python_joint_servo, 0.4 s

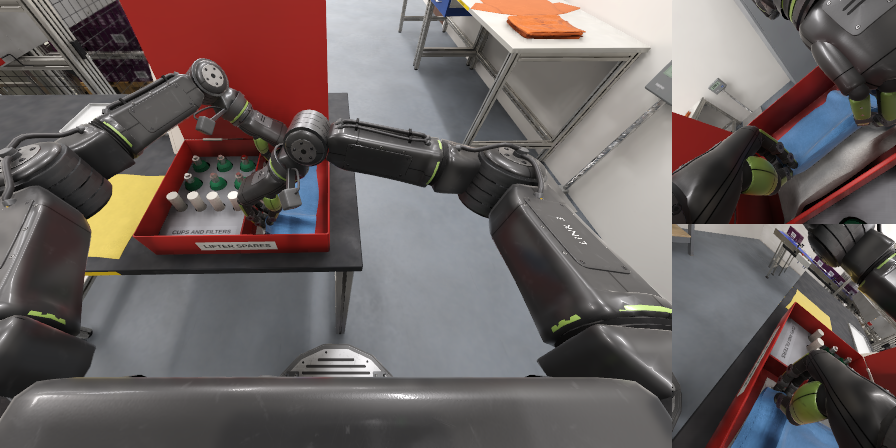R joints 78 8 -81 91 84 -60 -8, 400 149 47, -1 0 -100, 2 100 0, 0, tips 16 43 122, 23 55 125, 4 55 125, -12 50 121, -28 52 109. L joints 83 32 -81 61 116 -75 -67, 570 147 47, 0 -1 -100, 1 100 -1, 0, tips 16 -47 123, 28 -52 126, 4 -54 125, -13 -48 122, -27 -50 109. Torso joints 365. Base. Head 0 55. Camera 96 2 472, 57 0 -82, 0 -100 0
right.servo_j([1.363, 0.138, -1.416, 1.596, 1.458, -1.055, -0.137])
right.gripper.move(0.000)
right.move_thumb(0.016, 0.043, 0.122)
right.move_index(0.023, 0.055, 0.125)
right.move_middle(0.004, 0.055, 0.125)
right.move_ring(-0.012, 0.050, 0.121)
right.move_little(-0.028, 0.052, 0.109)
left.servo_j([1.440, 0.562, -1.410, 1.064, 2.022, -1.311, -1.166])
left.gripper.move(0.000)
left.move_thumb(0.016, -0.047, 0.123)
left.move_index(0.028, -0.052, 0.126)
left.move_middle(0.004, -0.054, 0.125)
left.move_ring(-0.013, -0.048, 0.122)
left.move_little(-0.027, -0.050, 0.109)
torso.move(0.365)
base.move(0.000, 0.000, 0.000)
head.move(0.000, 0.962)

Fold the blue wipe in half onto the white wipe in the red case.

right.servo_j([1.361, 0.144, -1.416, 1.601, 1.456, -1.054, -0.136])
right.move_thumb(0.018, 0.066, 0.111)
right.move_index(0.020, 0.040, 0.118)
right.move_middle(0.004, 0.048, 0.121)
left.servo_j([1.443, 0.556, -1.409, 1.057, 2.022, -1.313, -1.166])
left.move_thumb(0.019, -0.072, 0.109)
left.move_index(0.020, -0.036, 0.118)
left.move_middle(0.004, -0.047, 0.121)
left.move_ring(-0.013, -0.048, 0.121)
left.move_little(-0.028, -0.051, 0.109)
head.move(0.002, 0.960)
